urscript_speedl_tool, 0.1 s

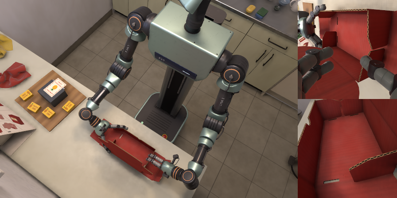R -89 1192 305, 74 47 -48, -59 13 -79, 126, tips 0 -84 140, 12 77 144, -12 79 144. L 103 1129 182, -69 58 44, 49 82 -31, 39, tips 0 28 145, 12 -28 147, -12 -28 146. Base. Camera 1244, 7 90 43, 100 -8 0

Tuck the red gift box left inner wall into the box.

speedl(in_tool([0.000, 0.000, 0.000, 0.00, 0.00, 0.00]), a=5) # right
rq_move(0) # right
set_thumb([0.000, 0.000, 0.000]) # right
set_index([0.000, -0.010, 0.000]) # right
set_middle([0.000, 0.000, 0.000]) # right
speedl(in_tool([0.000, 0.000, 0.000, 0.00, 0.00, 0.00]), a=5) # left
rq_move(174) # left
set_thumb([0.000, 0.000, 0.000]) # left
set_index([0.000, 0.000, 0.000]) # left
set_middle([0.000, 0.000, 0.000]) # left
set_base([0.000, 0.000, 0.00])
